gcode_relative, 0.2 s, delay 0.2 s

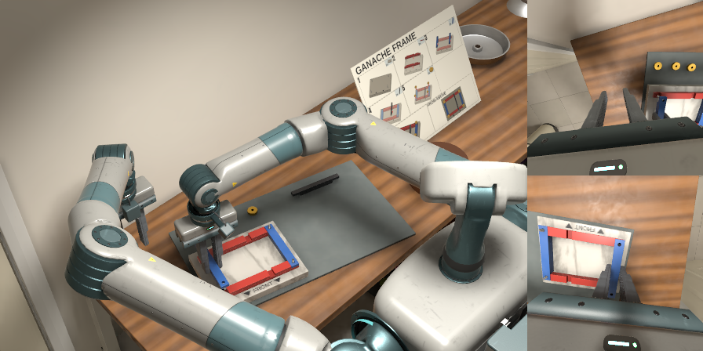R 588 126 81, 0 0 -100, 23 97 0, 19. L 717 241 136, 0 0 -100, -10 -100 0, 38. Base. Camera -299 698 1413, 54 -45 -71, -67 -75 -3

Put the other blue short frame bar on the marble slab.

T1 G91 G1 X-0.6 Y0.1 Z-0.6 A0.0 B0.0 C0.0 S0.4
